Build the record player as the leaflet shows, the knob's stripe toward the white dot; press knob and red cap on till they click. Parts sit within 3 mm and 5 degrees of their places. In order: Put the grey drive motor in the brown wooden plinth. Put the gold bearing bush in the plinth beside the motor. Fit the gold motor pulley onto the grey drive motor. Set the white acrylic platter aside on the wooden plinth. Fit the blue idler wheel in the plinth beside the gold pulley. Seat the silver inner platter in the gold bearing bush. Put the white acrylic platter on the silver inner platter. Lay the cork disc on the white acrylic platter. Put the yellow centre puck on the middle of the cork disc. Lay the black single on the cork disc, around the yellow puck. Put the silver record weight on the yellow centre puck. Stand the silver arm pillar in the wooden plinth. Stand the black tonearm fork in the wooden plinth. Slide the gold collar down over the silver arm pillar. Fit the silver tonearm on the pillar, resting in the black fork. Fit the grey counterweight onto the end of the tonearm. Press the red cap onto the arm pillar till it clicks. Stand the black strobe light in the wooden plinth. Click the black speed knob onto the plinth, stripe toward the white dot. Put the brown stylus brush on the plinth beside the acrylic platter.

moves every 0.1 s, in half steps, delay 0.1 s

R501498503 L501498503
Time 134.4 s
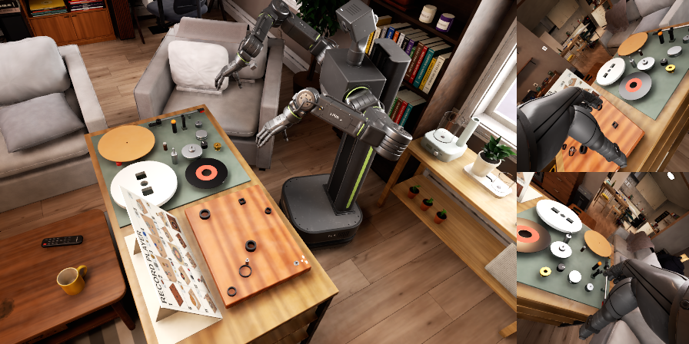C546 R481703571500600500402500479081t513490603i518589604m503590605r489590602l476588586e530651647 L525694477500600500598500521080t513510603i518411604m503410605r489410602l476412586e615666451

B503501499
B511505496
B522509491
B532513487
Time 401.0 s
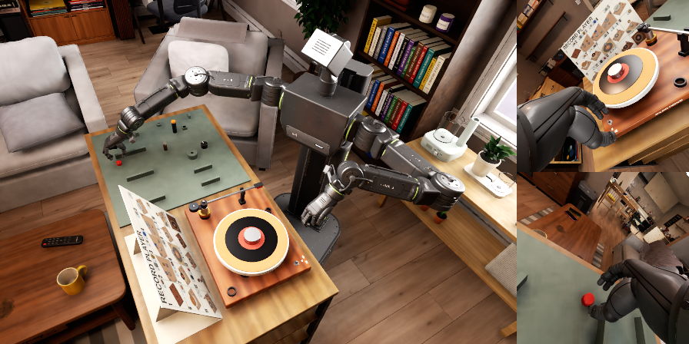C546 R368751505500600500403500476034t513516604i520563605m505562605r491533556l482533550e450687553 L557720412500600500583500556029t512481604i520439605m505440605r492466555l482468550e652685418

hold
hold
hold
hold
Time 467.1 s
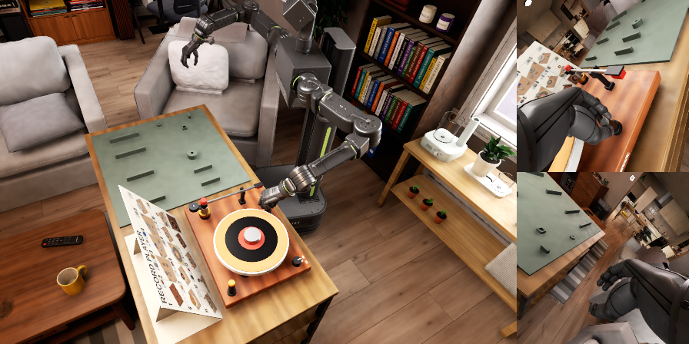C546 R428719643500600500415500447031t513518605i520561605m506561606r492534556l482532550e499677710 L525745443500600500600500498009t513473604i520451605m505451604r492464547l482465543e607683481

hold
L500500502t501495498i499503499m500502499
Lt500501500i500501500m500501500
Li500499500m500499500
Lt500501500i500498500m500498500
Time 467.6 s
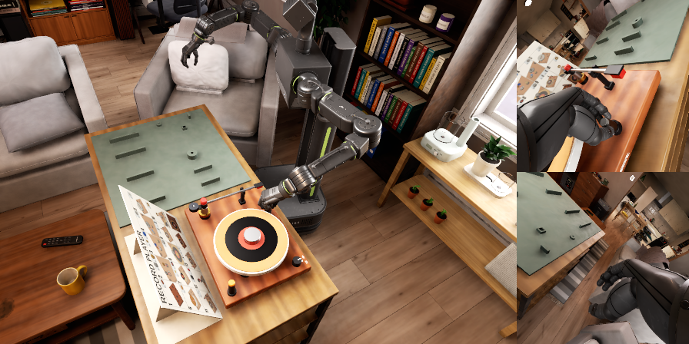C546 R428719643500600500415500447031t513518605i520561605m506561606r492534556l482532550e499677710 L525745443500600500600500498010t513474604i520451605m505451604r492464547l482465543e607683481

Lt500501500i500497500m500497500
Lt500502500i500497500m500497500
Lt500505500i500493500m500494500r500501503l500502502
Lt500504500m500494500l500501502
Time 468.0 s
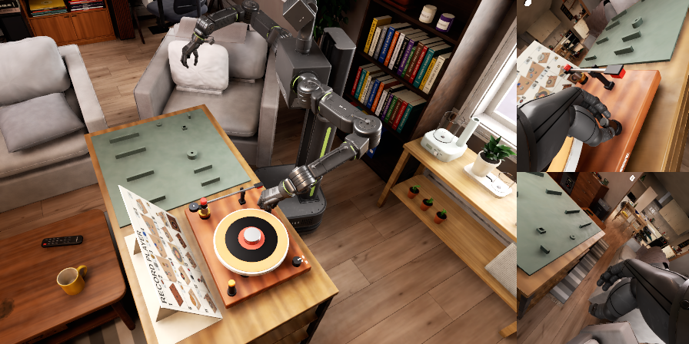C546 R428719643500600500415500447031t513518605i520561605m506561606r492534556l482532550e499677710 L525745443500600500600500498016t513476604i520447605m505448605r492464547l482465543e607683481

Lm500496501r500501506l501502505
Lm500498501l500500503
L502488502l500500502
L502468502r500500502l500500501
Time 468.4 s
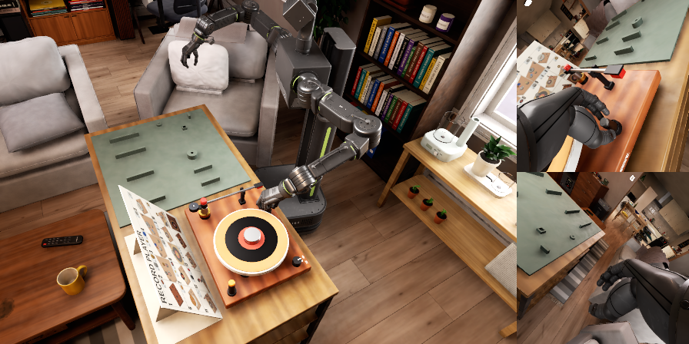C546 R428719643500600500415500447031t513518605i520561605m506561606r492534556l482532550e499677710 L525745443500600500600500498024t513479604i520442605m505442605r492466553l482467547e607683481

L505446488500498500500l500500501
L512428465500492500500l500500501
L520424438500486500500t500506500i500494500m500494500r500500501l500500501
L526428414500482500500t500511500i500489500m500488500
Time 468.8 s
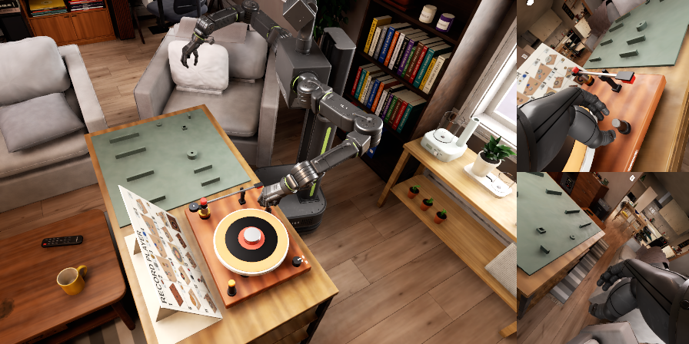C546 R428719643500600500415500447031t513518605i520561605m506561606r492534556l482532550e499677710 L526737440500600500600500501025t513480604i520442605m505442605r492466554l481467548e607682482

L531436398500478500500t500516500i500485500m500484500r500501501l501500501
L534440389500476500500i500488500
L534440387500476500500
L534440385498476500500t500503500l500501501
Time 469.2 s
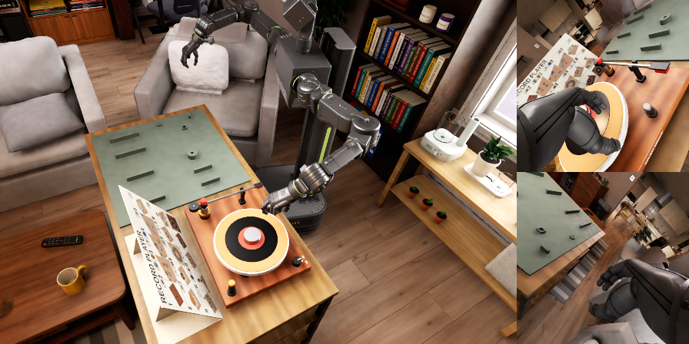C546 R428719643500600500415500447031t513518605i520561605m506561606r492534556l482532550e499677710 L530726424500600501599500513056t513495604i520426606m505426606r492466556l482467549e604682480

L534442387498476498500m500499500
L532448393498474498500
L528466414498478498500
L520496438
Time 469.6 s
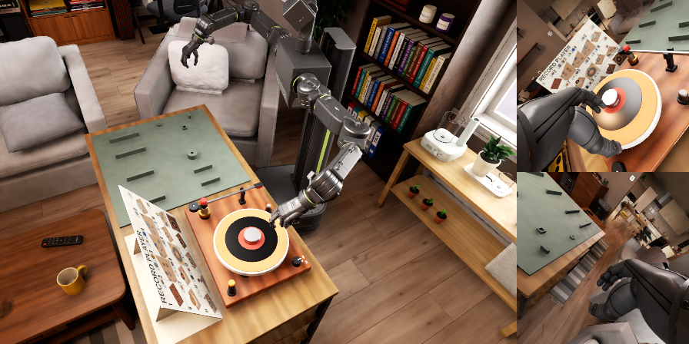C546 R428719643500600500415500447031t513518605i520561605m506561606r492534556l482532550e499677710 L535718407500600501597500524060t513497604i520424606m505425605r492467556l482468550e593682474

L512512465
L507514483
hold
hold
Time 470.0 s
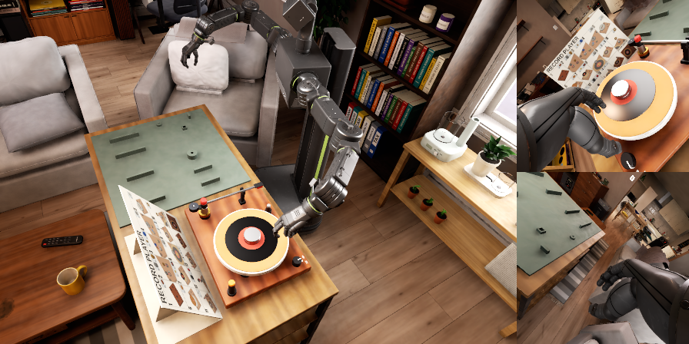C546 R428719642500600500415500447031t513518605i520561605m506561606r492534556l482532550e499677710 L538718399500600500595499530060t513497604i520424606m505425605r492467556l482468550e587683472

hold
hold
L517496509500492500500
L533492518500486502500
L554488528500478502500
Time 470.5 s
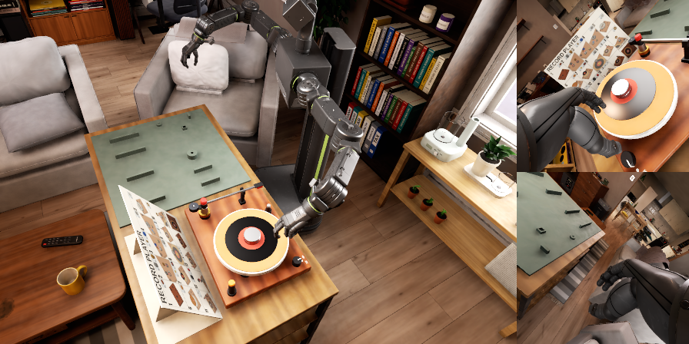C546 R428719642500600500415500447031t513518605i520561605m506561606r492534556l482532550e499677710 L538718399501600500595499532060t513497604i520424606m505425605r492467556l482468550e587683472

L565484537500474502500
L563486538500474502500
L552488530500478500500
L533492520500486500500
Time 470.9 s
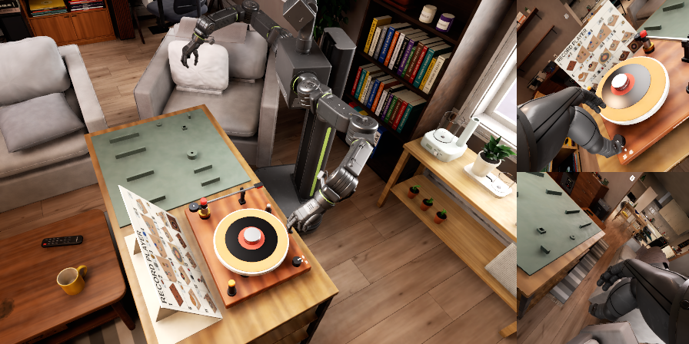C546 R428719643500600500415500447031t513518605i520561605m506561606r492534556l482532550e499677710 L548716404500600500590500545060t513497604i520424606m505425605r492467556l482468550e600680478

hold
hold
hold
hold
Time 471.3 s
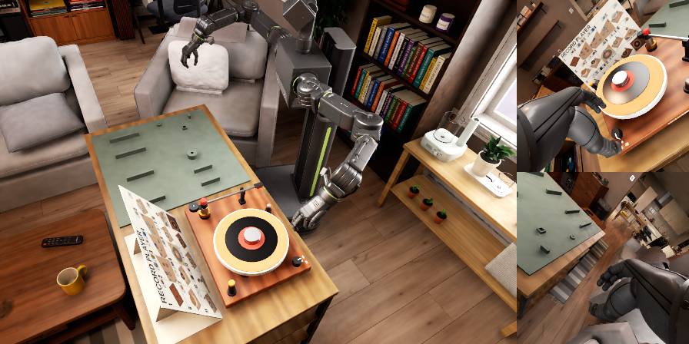C546 R428719643500600500415500447031t513518605i520561605m506561606r492534556l482532550e499677710 L551716406500600500587500549060t513497604i520424606m505425605r492467556l482468550e605679481

hold
hold
hold
hold
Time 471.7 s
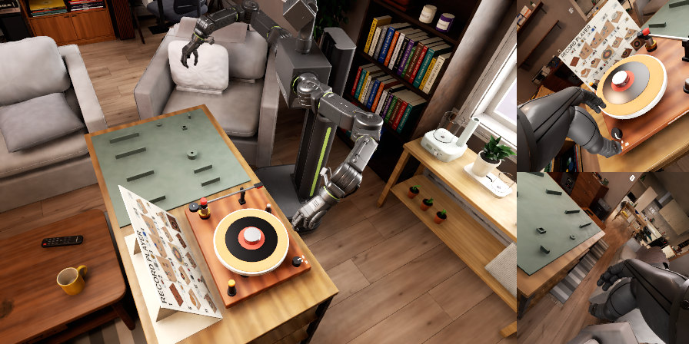C546 R428719643500600500415500447031t513518605i520561605m506561606r492534556l482532550e498677710 L551716406500600500587500548060t513497604i520424606m505425605r492467556l482468550e605679481

hold
hold
hold
hold
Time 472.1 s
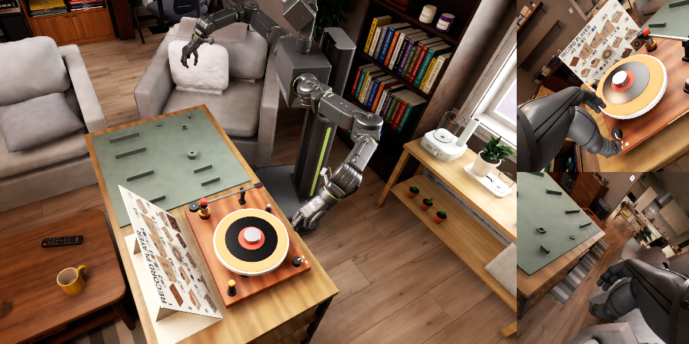C546 R428719643500600500415500447031t513518605i520561605m506561606r492534556l482532550e499677710 L551716406500600500587500548060t513497604i520424606m505425605r492467556l482468550e605679481

done
